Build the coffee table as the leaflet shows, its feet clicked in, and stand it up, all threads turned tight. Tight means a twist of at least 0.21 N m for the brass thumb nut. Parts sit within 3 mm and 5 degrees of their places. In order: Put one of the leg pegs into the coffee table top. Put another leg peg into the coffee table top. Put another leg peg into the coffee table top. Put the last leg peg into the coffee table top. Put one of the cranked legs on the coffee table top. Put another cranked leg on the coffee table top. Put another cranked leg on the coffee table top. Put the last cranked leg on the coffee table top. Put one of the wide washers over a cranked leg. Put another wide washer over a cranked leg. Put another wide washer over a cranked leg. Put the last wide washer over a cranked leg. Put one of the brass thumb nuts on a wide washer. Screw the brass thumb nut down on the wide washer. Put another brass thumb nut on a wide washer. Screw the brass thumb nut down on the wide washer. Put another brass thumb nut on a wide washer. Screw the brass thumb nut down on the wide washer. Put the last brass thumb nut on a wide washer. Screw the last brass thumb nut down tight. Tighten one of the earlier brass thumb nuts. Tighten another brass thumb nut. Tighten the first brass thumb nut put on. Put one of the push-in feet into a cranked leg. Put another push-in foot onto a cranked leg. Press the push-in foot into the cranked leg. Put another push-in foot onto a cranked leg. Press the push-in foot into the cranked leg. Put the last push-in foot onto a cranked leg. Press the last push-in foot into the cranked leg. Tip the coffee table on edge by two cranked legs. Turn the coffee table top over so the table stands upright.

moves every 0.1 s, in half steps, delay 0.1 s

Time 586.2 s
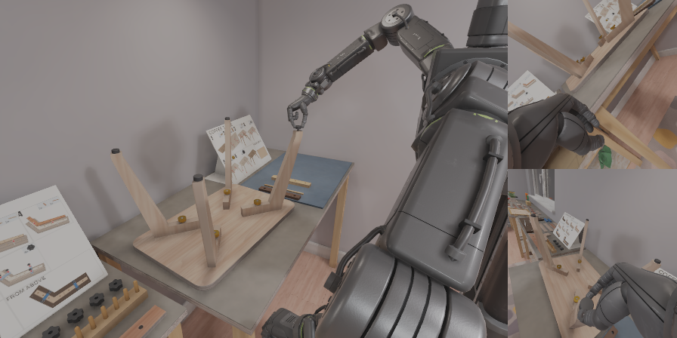C523 R540562496499590456400500503011t514518604i513547605m506537556r491535550l482534545e620482495 L513649352486598514564520426013t513473604i517448606m503448605r489448602l477446592e524551286

R502514498
R502512498
Rt499506499
R502506498t499507499
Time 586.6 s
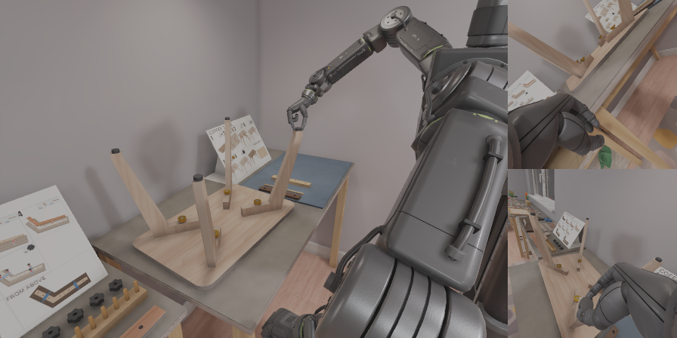C523 R540564496499590456400500503011t515518604i513547605m506537556r491535550l482534545e620483495 L513649352486598514564520426013t513473604i517448606m503448605r489448602l477446592e524551286

R502502498t498509499i501492498m500500499r500501499l500500499
hold
Rm500500498r500501498
Ri501492497l501501499
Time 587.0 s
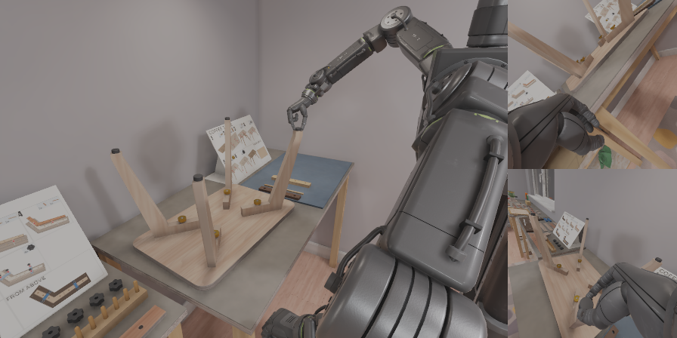C523 R540564496499590456400500503011t514519605i513547606m506537555r491536549l482534545e620483495 L513649352486598514564520426013t513473604i517448606m503448605r489448602l477446592e524551286

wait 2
Rt500504499i501496499
Rt500501500i500500501l500499500
Rt500499500i500501500
Rt500498500i500501499
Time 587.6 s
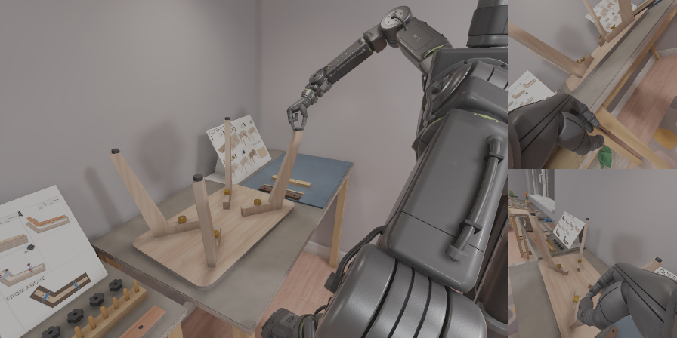C523 R540564496499590456400500503012t514518605i513548606m506537554r491536548l482535544e620483495 L513649352486598514564520426013t513473604i517448606m503448605r489448602l477446592e524551286

Rt500498500i500501499
Rt500497500i500503499
Rt499494500i499512499m500499502r500500501l500500501
Rt499497500m500498503r500500503l500499504
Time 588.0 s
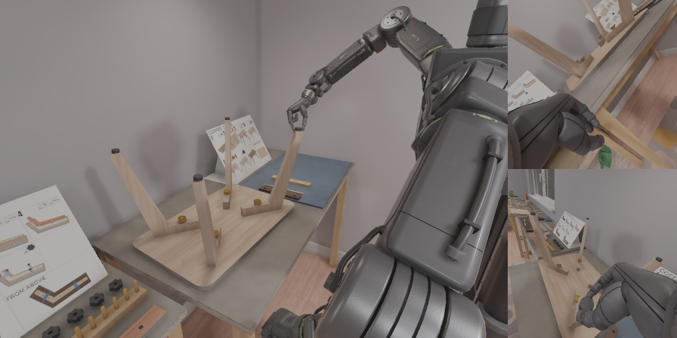C523 R540564496499590456400500503015t514516605i513550606m506537554r491536548l482534544e620483495 L513649352486598514564520426013t513473604i517448606m503448605r489448602l477446592e524551286

Rt499500500m500500506r500498505
Rt499503500i500503500m500500505r500499503
R504494501t499505500m500501505
R508480502r500500502l501500501
